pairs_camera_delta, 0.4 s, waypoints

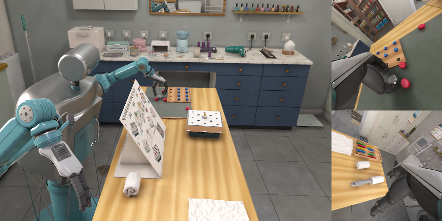R -234 208 741, -1 90 44, 71 32 -63, 96, tips 15 -12 123, 21 106 124, 4 106 125. L -37 -110 1838, -1 90 44, -94 14 -32, 41, tips 15 -19 124, 21 -74 125, 4 -74 125. Base. Camera 1588, 1 -90 -44

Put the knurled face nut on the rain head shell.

R: position x=+0 y=+0 z=+0 rotation rx=+0.3 ry=-0.2 rz=-0.2 | L: position x=+0 y=+18 z=+9 rotation rx=-0.1 ry=-0.3 rz=-0.3 grip=-4 thumb thumb_x=+0 thumb_y=-4 thumb_z=+0 index index_x=+0 index_y=+3 index_z=+0 middle middle_x=+0 middle_y=+3 middle_z=+0 | base forward=+0 left=+0 turn_left=+0.0
